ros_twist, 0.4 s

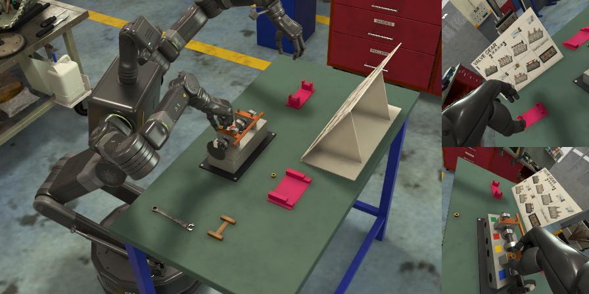R 398 -65 990, -1 0 -100, 86 51 0, 4, tips 14 34 125, 15 62 127, 7 44 74, -10 40 66, -21 39 60. L 568 283 1062, 0 0 -100, -93 37 0, 46, tips 14 -16 125, 24 -76 125, 6 -77 125, -10 -40 66, -21 -39 59. Camera 797 -1372 2119, -22 71 -67, 97 23 -7

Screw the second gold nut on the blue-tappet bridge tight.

right_twist: {linear: {x: 0.002, y: 0.006, z: 0.000}, angular: {x: -0.02, y: -0.01, z: -2.05}}
right_gripper: {position: 0.001}
right_thumb: {thumb_x: 0.002, thumb_y: 0.002, thumb_z: -0.003}
right_index: {index_x: 0.002, index_y: -0.008, index_z: -0.004}
right_middle: {middle_x: 0.000, middle_y: 0.000, middle_z: 0.000}
right_ring: {ring_x: 0.000, ring_y: 0.000, ring_z: 0.000}
right_little: {little_x: 0.000, little_y: 0.000, little_z: 0.000}
left_twist: {linear: {x: 0.000, y: 0.008, z: -0.002}, angular: {x: 0.00, y: 0.00, z: 0.00}}
left_gripper: {position: 0.046}
left_thumb: {thumb_x: 0.000, thumb_y: 0.000, thumb_z: 0.000}
left_index: {index_x: 0.000, index_y: 0.000, index_z: 0.000}
left_middle: {middle_x: 0.000, middle_y: 0.000, middle_z: 0.000}
left_ring: {ring_x: 0.000, ring_y: 0.000, ring_z: 0.000}
left_little: {little_x: 0.000, little_y: 0.000, little_z: 0.000}
